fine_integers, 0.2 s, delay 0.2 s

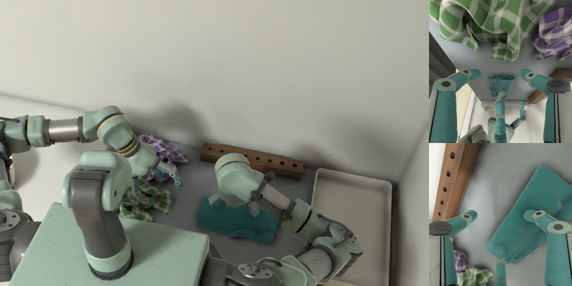R 478 -118 55, 37 1 -93, -93 2 -37, 93, tips 0 -54 147, 47 27 147, -47 27 147. L 439 79 97, 0 -47 -88, 86 44 -24, 79, tips 0 48 147, 41 -24 147, -42 -24 147. Camera -302 -239 1205, 63 15 -76, 24 -97 0
47811,-11766,5468,-19934,20268,-3717,9258,0,-5414,14690,4686,2721,14676,-4713,2748,14673,43889,7888,9698,14126,24566,-6131,7936,0,4768,14687,4105,-2364,14664,-4163,-2389,14699

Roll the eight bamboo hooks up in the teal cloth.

46442,-11764,5330,-19936,20279,-3718,9293,0,-5433,14689,4689,2790,14664,-4743,2774,14673,43902,7897,9704,14127,24567,-6125,8012,0,4796,14689,4204,-2413,14667,-4190,-2418,14701
